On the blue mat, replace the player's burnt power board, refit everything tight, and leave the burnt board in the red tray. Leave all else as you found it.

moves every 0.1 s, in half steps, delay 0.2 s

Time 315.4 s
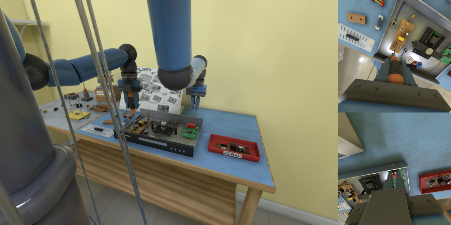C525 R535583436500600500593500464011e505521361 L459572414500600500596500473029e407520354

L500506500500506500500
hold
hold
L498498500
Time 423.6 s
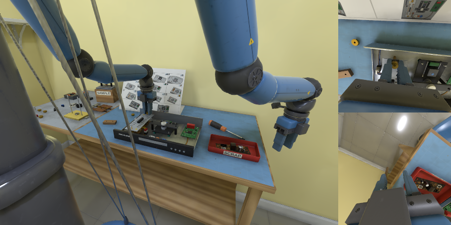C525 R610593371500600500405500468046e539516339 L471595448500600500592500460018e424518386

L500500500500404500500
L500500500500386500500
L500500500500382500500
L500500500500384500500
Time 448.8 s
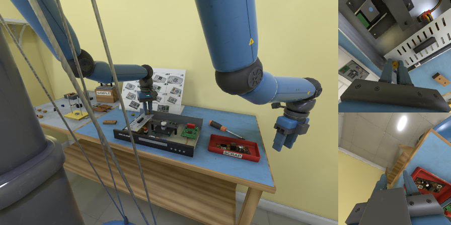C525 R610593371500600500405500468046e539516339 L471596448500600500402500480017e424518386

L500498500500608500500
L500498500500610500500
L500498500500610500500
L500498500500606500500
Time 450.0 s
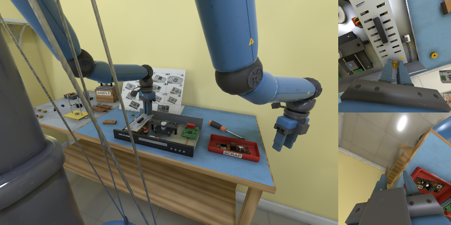C525 R610593371500600500405500468046e539516339 L471596448500600500436500577017e424518386

L500500500500564500500
L500500500500564500500
L500500500500560500500
L500500500500540500500
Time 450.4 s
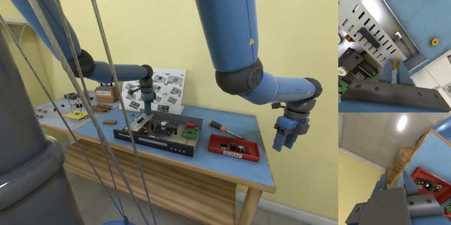C525 R610593371500600500405500468046e539516339 L471596448500600500471500596017e424518386

hold
hold
L500500500500504500514
hold
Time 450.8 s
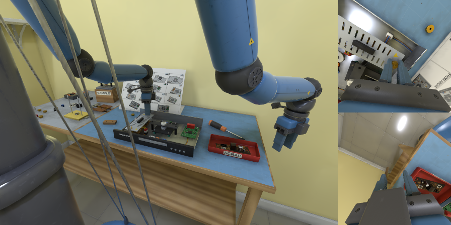C525 R610593371500600500405500468046e539516339 L471596448500600500497500600018e424518386

hold
hold
hold
hold
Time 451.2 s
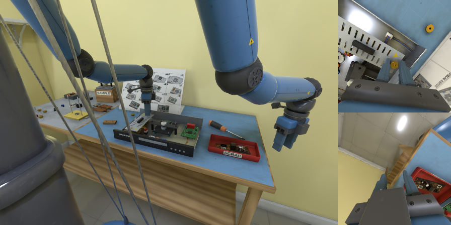C525 R610593371500600500405500468046e539516339 L471596448500600500498500600031e424518386

L500496500
L500486502
L496474507500498500500
L492458529500490500500
L482446551500478500500
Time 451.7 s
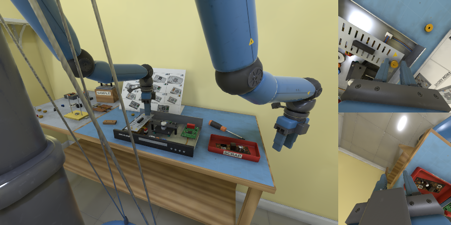C525 R610593371500600500405500468046e539516339 L471595448500600500499500600032e424518386

L466450572500456500500
L445466580500438500500
L431492573500426500500
L422518554500422500500
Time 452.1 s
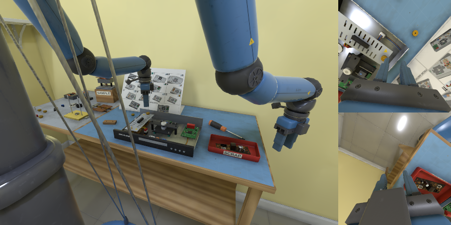C525 R610593371500600500405500468046e539516339 L467584458500600500480500598032e424517392

L425548526500428502500
L432570501500438502500
L454572484502458500500
L476558478502478500500
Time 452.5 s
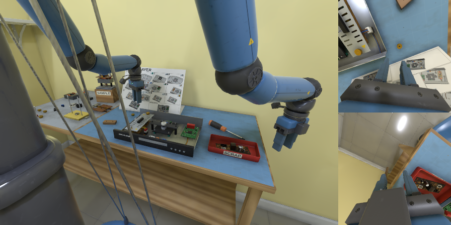C525 R610593371500600500405500468046e539516339 L451588470500600499431501573032e420515398

L491532486
L497510495500498500500
hold
hold
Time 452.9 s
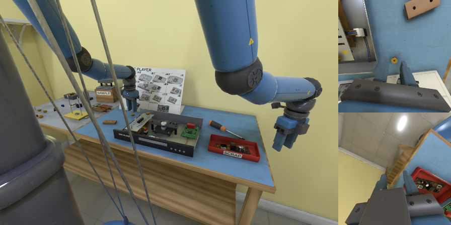C525 R610593371500600500405500468046e539516339 L444601467500600500417500556032e417516396

hold
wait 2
L500510500
L502520500
L502526502
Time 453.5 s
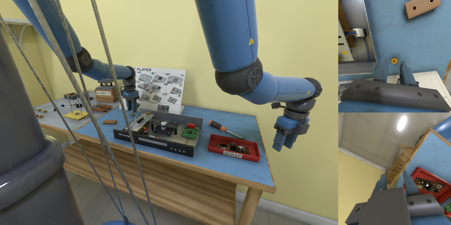C525 R610593371500600500405500468046e539516339 L444601467500600500417500556032e417516397

L502528502
L500522502
L500512500
L500504498
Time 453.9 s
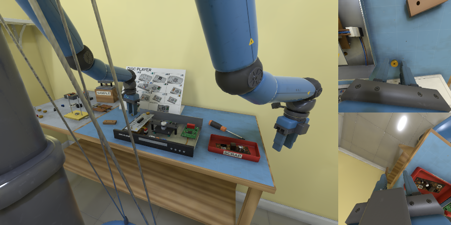C525 R610593371500600500405500468046e539516339 L444606467500600500417500556032e418514399

hold
L500500500
hold
hold
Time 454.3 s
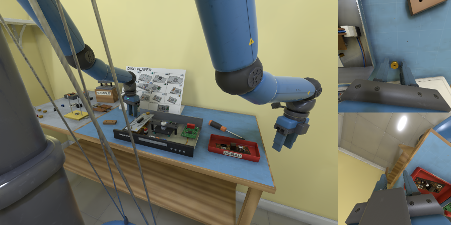C525 R610593371500600500405500468046e539516339 L444608467500600500417500556032e419514400

hold
hold
L500498500500500500483
hold
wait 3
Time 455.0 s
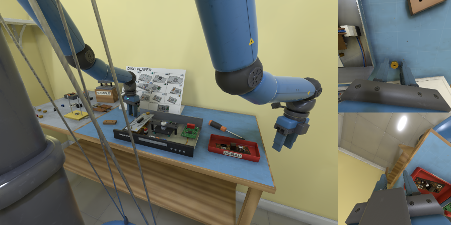C525 R610593371500600500405500468046e539516339 L445608467500600500417500556024e419514400

hold
L500492500500498500500
L500478500500496500496
L502454500500482500500
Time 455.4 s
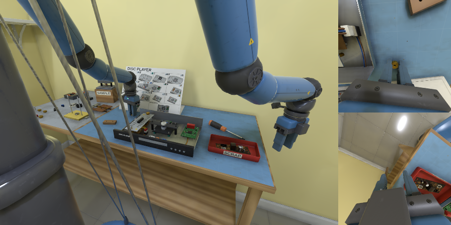C525 R610593371500600500405500468046e539516339 L445607467500600500417500556018e419514400

L503428503500460500500
L508418493500440500500
L512426474500424500500
L516444456500416500500
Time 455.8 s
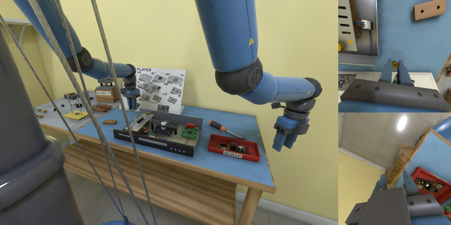C525 R610593371500600500405500468046e539516339 L445595468500600500407500537018e417516396

L516460444498414500500
L514474436498414500500
L515484432500414500500
L516492428500414500500
